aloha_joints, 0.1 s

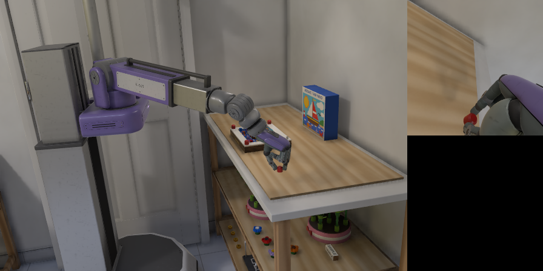R joints 41 83 124 19 -50 -32, 615 -412 78, 0 0 -100, 96 -29 0, 0, tips 15 36 121, 16 66 122, 7 33 76, -8 29 69, -17 31 61. Torso joints 653. Base. Camera 384 -1516 582, 0 95 -33, 100 -3 -8
[0.714, 1.447, 0.124, 0.323, -0.865, -0.554, 0.00, 0.015, 0.036, 0.121, 0.016, 0.066, 0.122, 0.007, 0.033, 0.076, -0.008, 0.029, 0.069, -0.017, 0.031, 0.061, 0.653, 0.000, 0.000, 0.000]

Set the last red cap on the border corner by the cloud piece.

[0.642, 1.461, 0.110, 0.387, -0.916, -0.675, 0.00, 0.016, 0.041, 0.120, 0.016, 0.062, 0.122, 0.006, 0.033, 0.076, -0.008, 0.029, 0.068, -0.016, 0.031, 0.062, 0.653, 0.000, 0.000, 0.000]
